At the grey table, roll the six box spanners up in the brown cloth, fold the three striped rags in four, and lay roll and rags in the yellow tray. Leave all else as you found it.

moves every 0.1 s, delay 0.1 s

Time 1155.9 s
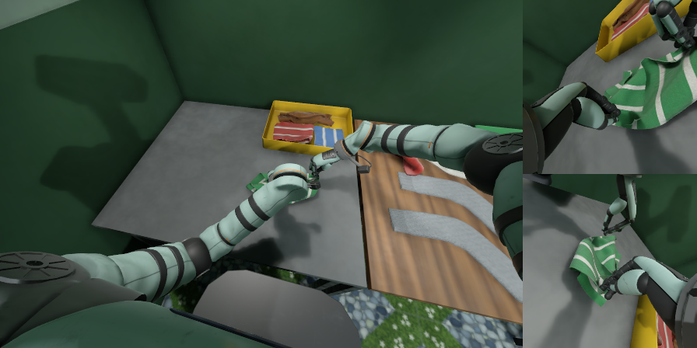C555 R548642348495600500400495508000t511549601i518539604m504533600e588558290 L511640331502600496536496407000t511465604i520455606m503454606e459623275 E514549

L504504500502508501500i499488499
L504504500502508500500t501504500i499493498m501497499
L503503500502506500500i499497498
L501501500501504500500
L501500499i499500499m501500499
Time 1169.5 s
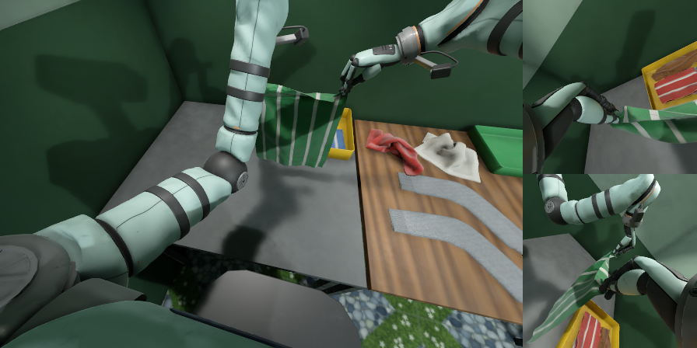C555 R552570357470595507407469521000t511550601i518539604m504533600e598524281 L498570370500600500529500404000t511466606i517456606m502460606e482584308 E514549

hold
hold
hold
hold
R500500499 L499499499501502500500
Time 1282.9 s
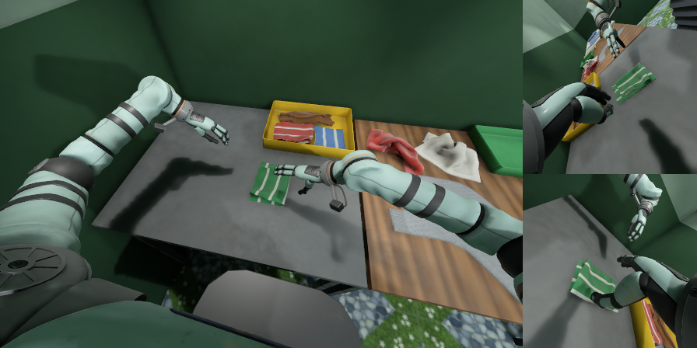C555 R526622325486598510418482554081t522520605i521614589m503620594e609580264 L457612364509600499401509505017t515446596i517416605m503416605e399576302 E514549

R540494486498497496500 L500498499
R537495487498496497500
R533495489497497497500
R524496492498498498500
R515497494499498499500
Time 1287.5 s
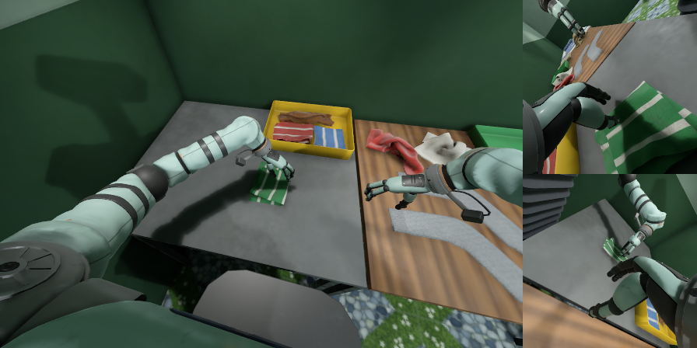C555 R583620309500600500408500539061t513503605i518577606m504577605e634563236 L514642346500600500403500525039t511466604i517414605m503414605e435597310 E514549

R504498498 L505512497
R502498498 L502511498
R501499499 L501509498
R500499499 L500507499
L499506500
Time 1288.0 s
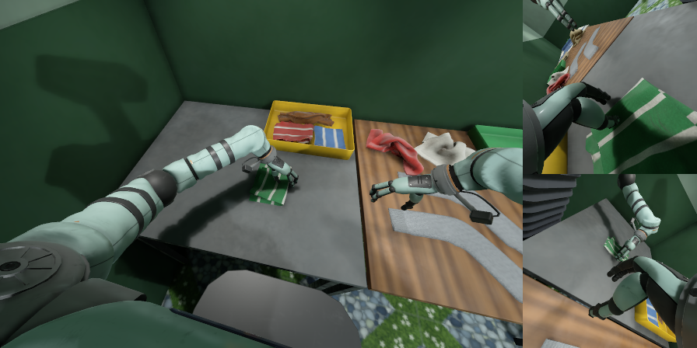C555 R585620308501600500408501539061t513503605i518577606m504577605e634562235 L517648345500600499403500526039t511466604i517414605m503414605e438599308 E514549

L499505499
L499503499
L499501499
L499500499
hold
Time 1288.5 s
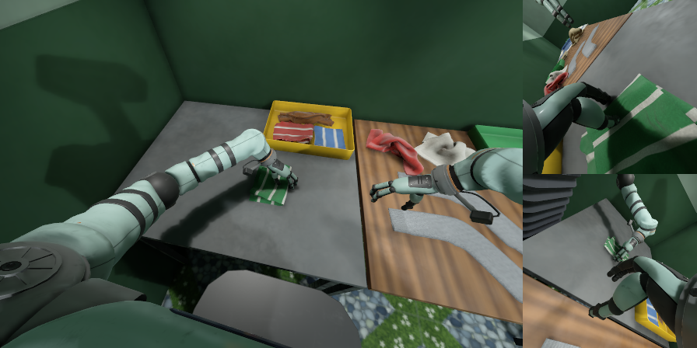C555 R585620308501600500408501539061t513503605i518577606m504577605e634562235 L517651345500600499403500525039t511466604i517414605m503414605e439600308 E514549

hold
hold
hold
R498498500
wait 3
Li501499500m500510501
Li501510503
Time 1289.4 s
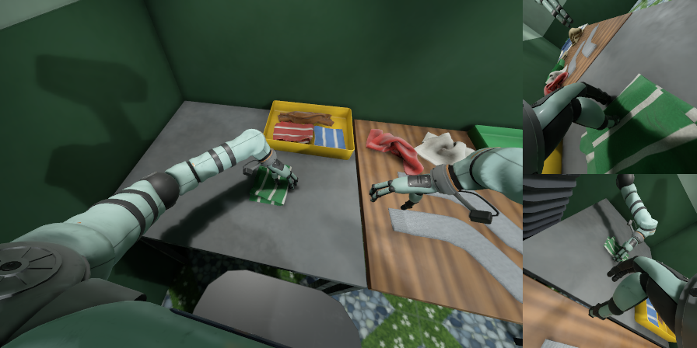C555 R584620308501600500408501539061t513503605i518577606m504577605e634563236 L517651345500600499403500525039t511466604i517414605m503414606e439600308 E514549

Li503510503m499507502
Li503510502m499508500
Li502511501m499509500
Li500510501m500509500
Li499510500m500508500
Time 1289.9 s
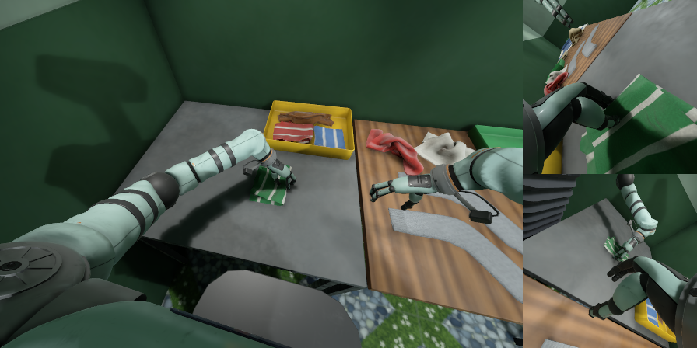C555 R584620308501600500408501539061t513503605i518577606m504577605e634562236 L517651345500600499403500525023t511466604i521431609m502429607e439600308 E514549

Li499510500m500508500
Li499510499m500508499
Li499508499m501508499
Li499509499m501508499
Li499510498m501507499
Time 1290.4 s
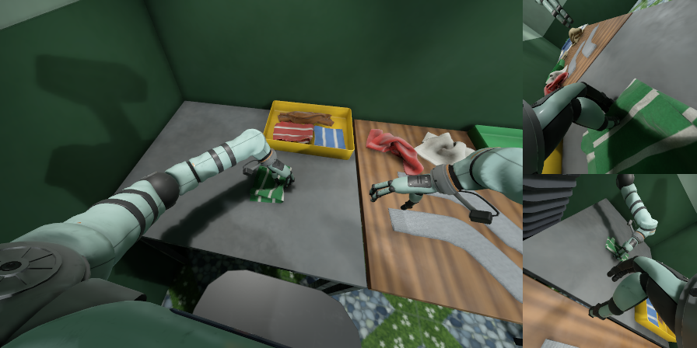C555 R584620308501600500408501539061t513503605i518577606m504577605e634562236 L517651345500600499403500525014t510468604i519442608m503441606e439600308 E514549

Lm500507499
Li499505499m500507499
Li499505498m500507498
Li499505498m500507498
Lm500508498
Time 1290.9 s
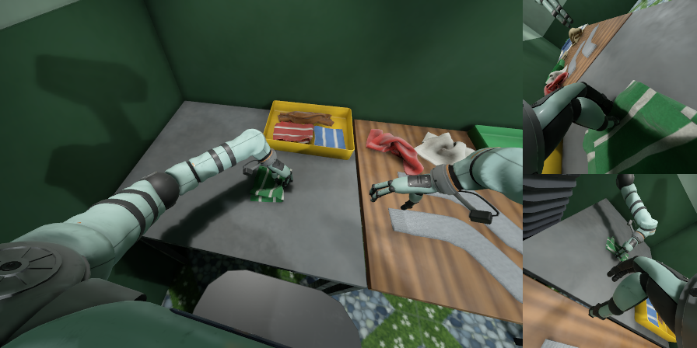C555 R584620308501600500408501539061t513503605i518577606m504577605e634562236 L517651345500600499403500526004t510468604i518452606m503450605e439600308 E514549

Li500505498m500507498
Li500505498m501506498
Li500505498
Li499505498
Li499505498m500504498
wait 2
Lt503498500i500500501m500501501
Li500503501m500503501
hold
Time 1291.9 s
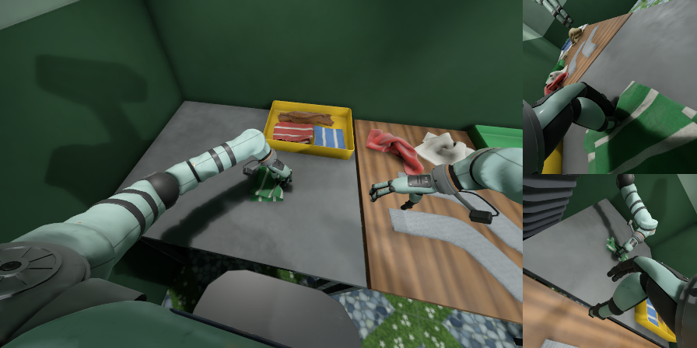C555 R584620308501600500408501539061t513503605i518577606m504577605e634562236 L517651345500600500403500526002t510470605i517455605m504454605e439600308 E514549

Li500507499m500506500
Li500506498m500506499
Lm500507499
Lt502488497i499506498m500504498
Lt503480493i499510496m500506496
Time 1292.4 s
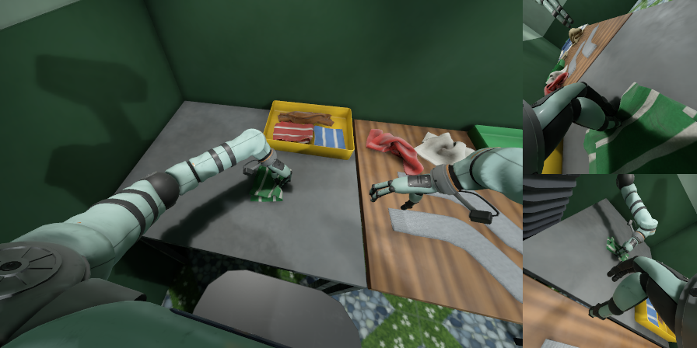C555 R584620308501600500408501539061t513503605i518577606m504577605e634563236 L517651345500600500403500526001t511472606i518459605m503458607e439600308 E514549

Lt504474490i498513494m501507495
Lt504474490m501508495
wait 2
L498499499
L498498499
L498496499i497514493
L498493500
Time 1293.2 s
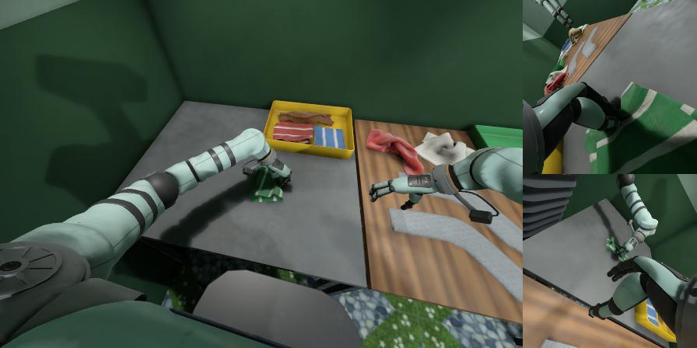C555 R584620308501600500408501539061t513503605i518577606m504577605e634563236 L516651345500600499403500526000t511470605i519459605m503457606e439600308 E514549

L498491500
L497490499
L497489500
L497488500500500499500
L496488500500500498500
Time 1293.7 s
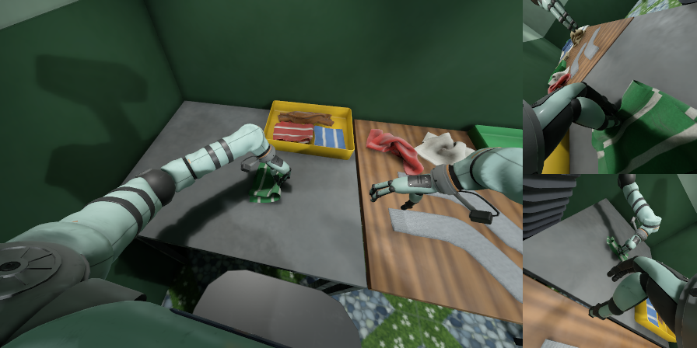C555 R584620308501600500408501539061t513503605i518577606m504577605e634562236 L515646345501600499403501525000t511470605i519458605m503457606e436598309 E514549

L495488500499500498500
L495487500499500498500
L495486500499500497500
L495487500499500497500
L495487500500500498500
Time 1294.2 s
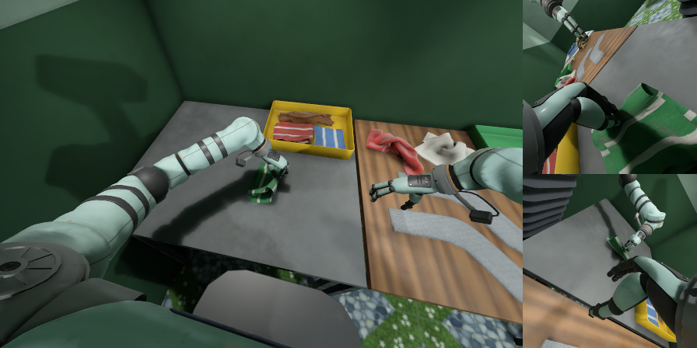C555 R584620308501600500408501539061t513503605i518577606m504577605e634562236 L513639345505600498403506525000t511470605i519458605m503457606e433597309 E514549

L495488500500500498500
L495489500499500498500
L496492500499500498500
L498494500
hold
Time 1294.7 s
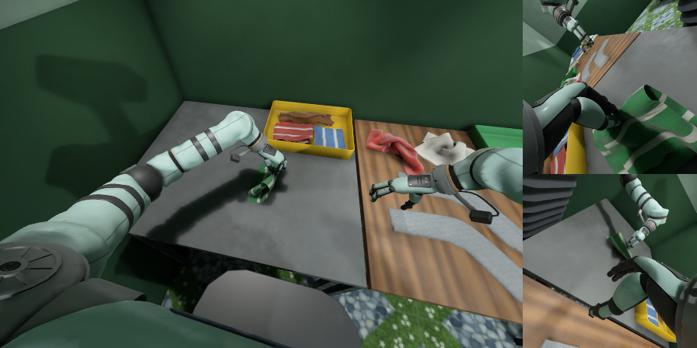C555 R584620308501600500408501539061t513503605i518577606m504577605e634562236 L512635346508600497404509525000t511470605i519458605m503457606e430595310 E514549

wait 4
L498499499
hold
hold
hold
L498497500
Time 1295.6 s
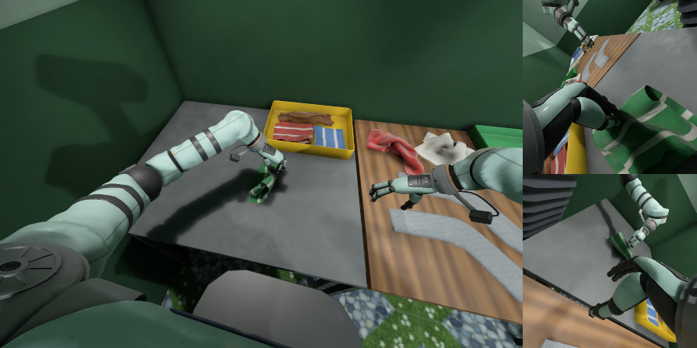C555 R584620308501600500408501539061t513503605i518577606m504577605e634562236 L511635346508600497404509525000t511470605i519458605m503457606e430595309 E514549

L498494500500500499500
L497490500
L496488500500500499500
L495486501500500498500
L495484501499500498500
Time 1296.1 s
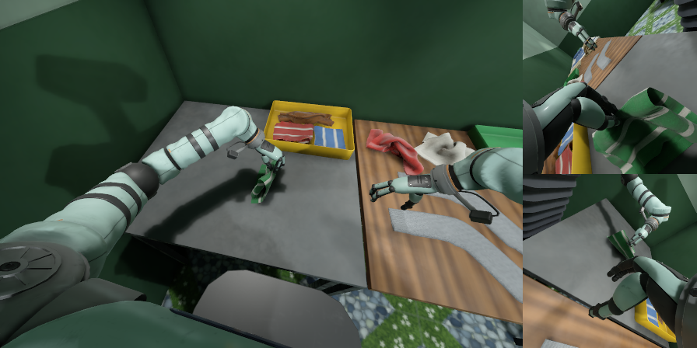C555 R584620308501600500408501539061t513503605i518577606m504577605e634562236 L510630346510599497404511525000t511470605i519458605m503457606e428594310 E514549

L495483501499500498500
L495484501
L497484501500500498500
L499482502
L502481503499500498500
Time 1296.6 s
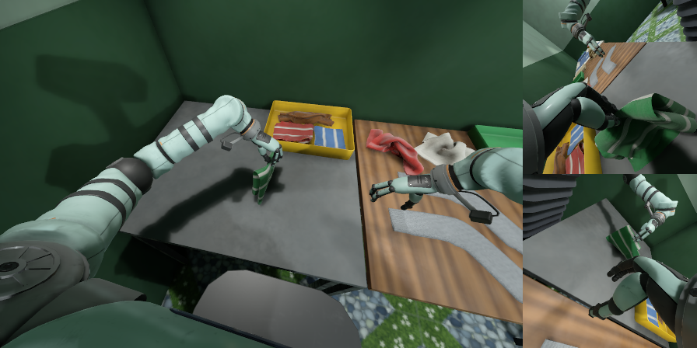C555 R584620308501600500408501539061t513503605i518577606m504577605e634562236 L509622347514599496404514525000t511470605i519458605m503457606e426591311 E514549

L505481503499499498500
L506481504
L507481505500500498500
L510483506500499498500
L512486508500499499500
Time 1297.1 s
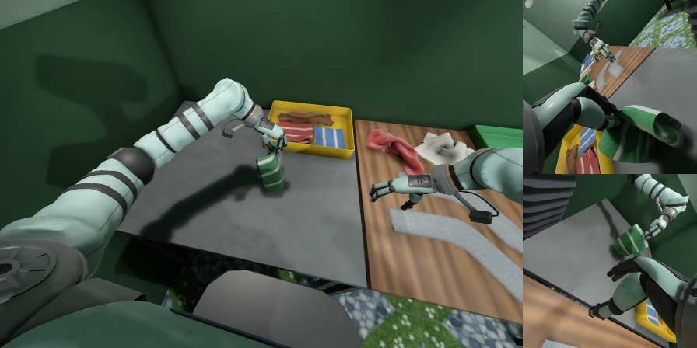C555 R584620308501600500408501539061t513503605i518577606m504577605e634562236 L512612350517598495404517524000t511470605i519458605m503457606e428586314 E514549

L514489510500499499500
L516491511
L516491512500500499500
L516491512500500498500
L516491511
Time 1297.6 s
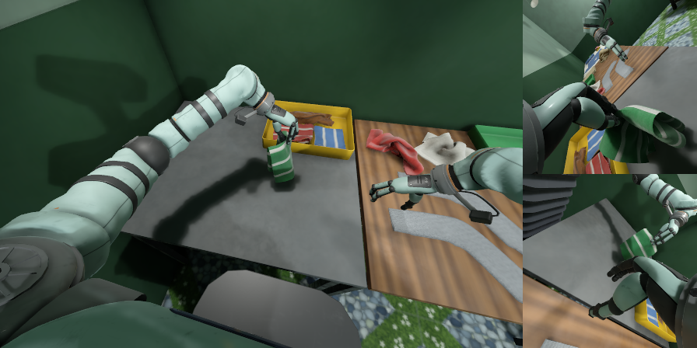C555 R584620308501600500408501539061t513503605i518577606m504577605e634562236 L521607357518598495405519523000t511470605i519458605m503457606e438582318 E514549

L516492511500499499500
L514492511
L512492509501499499500
L509494506
L505496504
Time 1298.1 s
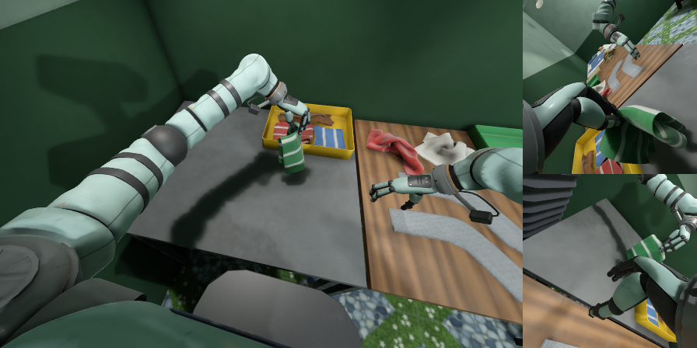C555 R584620308501600500408501539061t513503605i518577606m504577605e634562235 L529604363520598495405521522000t511470605i519458605m503457606e449577321 E514549

hold
hold
hold
hold
hold
hold
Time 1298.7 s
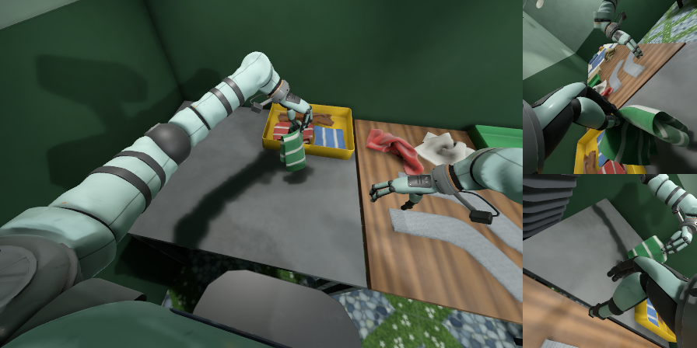C555 R584620308501600500408501539061t513503605i518577606m504577605e634562235 L531603364520598495405521522000t511470605i519458605m503457606e451576321 E514549

hold
L498498499
hold
L497498499
L496498499500499500500 B500500498
L495498500 B500500496
L495499500 B500500496
L494499499500499500500 B500500495
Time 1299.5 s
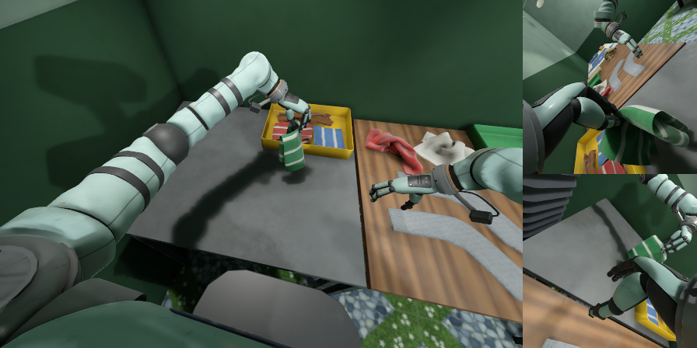C555 R585620308501600500408501539061t513503605i518577606m504577605e634562235 L530603364520598495405521521000t511470605i519458605m503457606e450576321 E514549

L493498500 B500500494
L491498500500498500500 B500500493
L490498500 B500500492
L489499500500498500500 B500500491
L489499500 B500500490
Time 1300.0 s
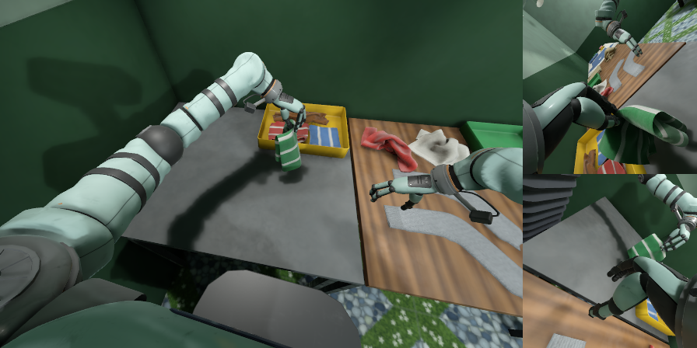C555 R585620308501600500408501539061t513503605i518577606m504577605e634562235 L526603365520598496404521519000t511470605i519458605m503457606e447577321 E514549

L488498501500498500500 B500500489
L487498501500497499500 B501500488
L486499501500497499500 B501500487
L485498501500498500500 B500500486
L484498500499497500500 B500500486
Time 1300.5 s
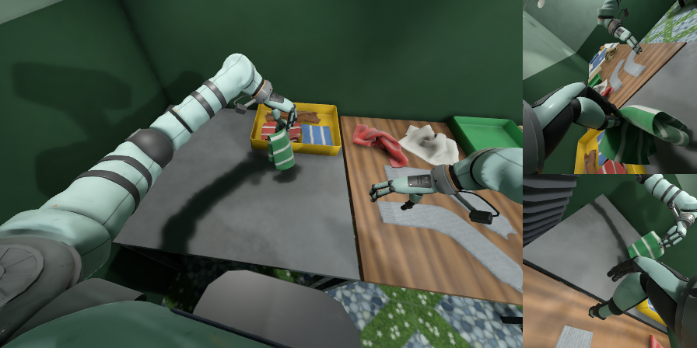C555 R585620308501600500408501539061t513503605i518577606m504577605e634562235 L520603366521598497403521515000t511470605i519458605m503457606e441579320 E514549

L483498499500497500500 B500500485
L482499500500497500500 B500500484
L481499500500497500500 B500500483
L481498500500497500500 B500500483
L481499500500496500500 B500500482
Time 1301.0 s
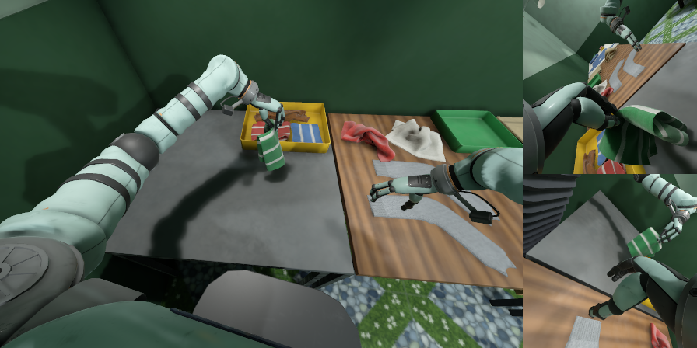C554 R579615304501600500408501539061t513503605i518577606m504577605e628558231 L505599362521598498403521509000t511470605i519458605m503457606e426575315 E514549

L480498500500496500500 B500500481
L479498499500496500500 B501500480
L478498498500496500500 B501500480
L477499499499496500500 B500500479
L477499498499496500500 B500500479
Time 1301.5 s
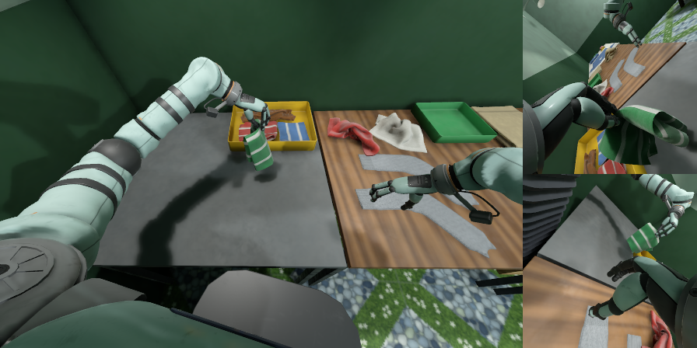C554 R585616311501600500408501539061t513503605i518577606m504577605e634559238 L500600369521598500402521501000t511470605i519458605m503457606e422577318 E514549

L477499497500496500500 B500500478
L477499497500495500500 B500500478
L476498497500495500500 B500500477
L476498497500496500500 B501500477
L476499496500496500500 B501500477
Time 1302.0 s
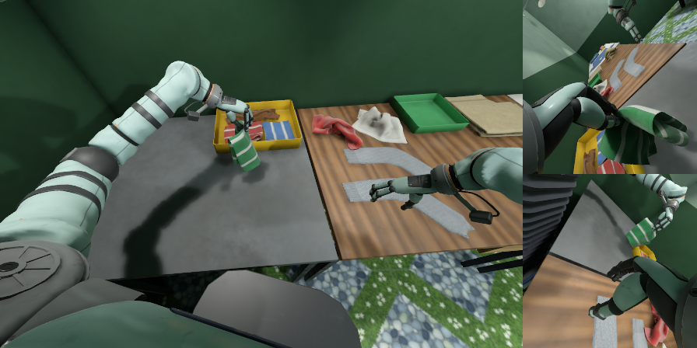C554 R582616308501600500408501539061t513503605i518577606m504577605e631559235 L484599366521598501403521492000t511470605i519458605m503457606e408577310 E514549

L475499496500495500500 B500500477
L475499495500495500500 B500500476
L475498493500495500500 B500501476
L475498493500495500500 B500501476
L475499494500496500500 B500500476
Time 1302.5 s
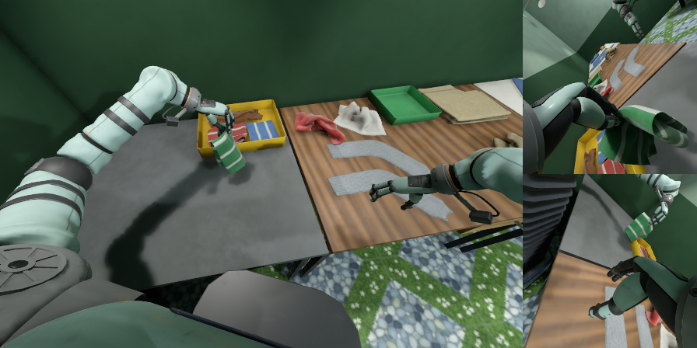C554 R581617307501600500408501539061t513503605i518577606m504577605e630560234 L469601363521598503404521483000t511470605i519458605m503457606e396577301 E514549

L476499493500496500500 B501500475
L476498492499495500500 B501500475
L476499492499495500500 B500500476
L476499492500495500500 B500500476
L476498490500495500500 B500500476
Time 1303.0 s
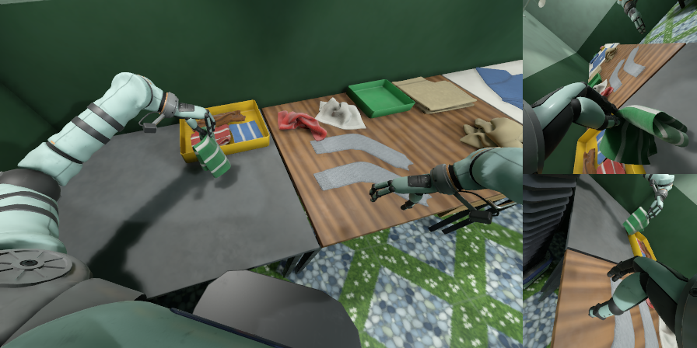C554 R583613309501600500408501539061t513503605i518577606m504577605e632556236 L457597361521598505406521474000t511470605i519458605m503457606e388572294 E514549

L476498490500495501500 B500500476
L477499490500495501500 B500500476
L477499490500495500500 B501500476
L478499490500496500500e487490482 B501500476
L478499490500496500500 B500500477
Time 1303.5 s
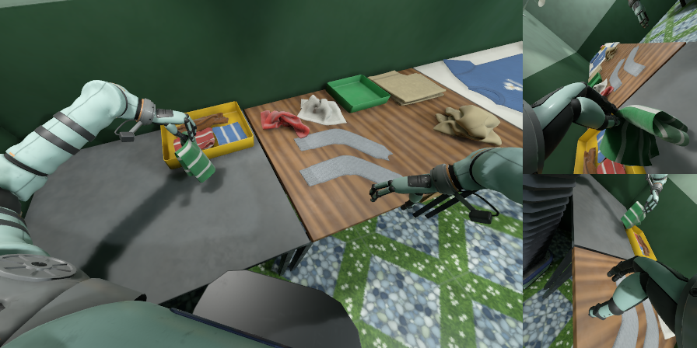C555 R582615307501600500408501539061t513503605i518577606m504577605e632558234 L444599354520598507409521465000t511470605i519458605m503457606e379570281 E514549

L479498489500495500500 B500500478
L480498488500495500500 B500500478
L480499488499496500500 B500500478
L481499489499496500500 B500500478
L481498489500496500500 B501500479
